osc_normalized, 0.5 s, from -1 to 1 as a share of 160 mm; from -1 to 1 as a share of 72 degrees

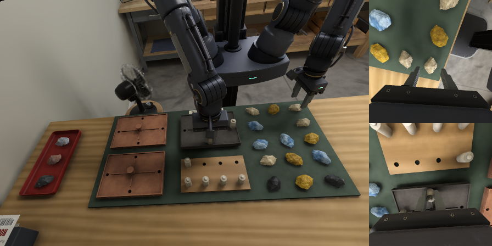R 492 -163 56, 0 0 -100, 0 -100 0, 18. L 342 200 63, 0 0 -100, -99 -17 0, 53. Base. Camera 875 -195 615, -64 -8 -77, 0 99 -11

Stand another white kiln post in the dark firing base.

[0.001, -0.001, -0.006, 0.000, 0.000, 0.000, 0.39, 0.000, 0.000, 0.000, 0.000, 0.000, 0.000, 0.03, 0.000, 0.000, 0.000]
